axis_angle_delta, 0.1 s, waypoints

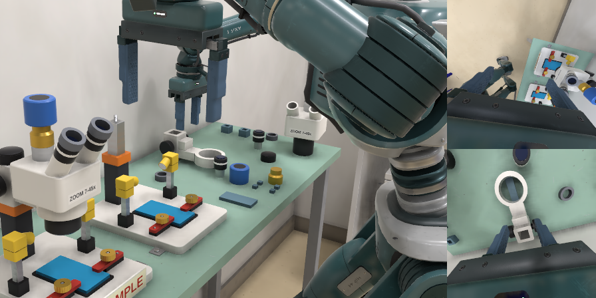R 454 -357 89, 1 0 -100, 40 92 1, 54. L 329 366 351, 1 -1 -100, 94 -35 1, 110. Base. Camera 175 1018 541, 12 -93 -35, -99 -15 4

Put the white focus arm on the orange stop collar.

right position: 0.0 -0.4 -0.8; rotation: -0.07 0.25 0.97 2.6
left position: 0.0 0.0 0.0; rotation: 0.41 -0.33 -0.85 0.3
base: 0.0 0.0 0.0
